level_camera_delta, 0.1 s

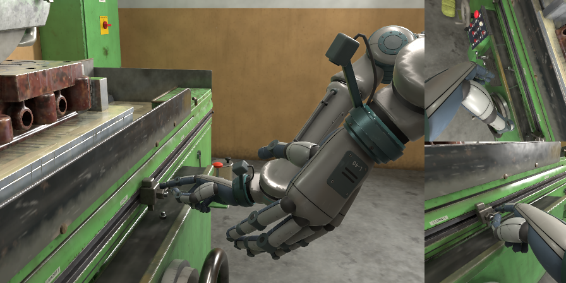R -72 378 774, -79 56 -25, -42 -19 89, 0, tips 33 78 94, 35 117 112, 5 29 74, -8 26 69, -19 29 64. L 49 194 445, -61 41 68, 34 -64 69, 93, tips 15 10 122, 21 -103 119, 4 -105 123, -13 -106 119, -28 -102 98. Camera 1155, 0 28 96, 100 -1 0

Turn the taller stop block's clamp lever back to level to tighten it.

R504485499496500497500t500500500i484486506m500500500r500500500l501500501 L498501501500500500500
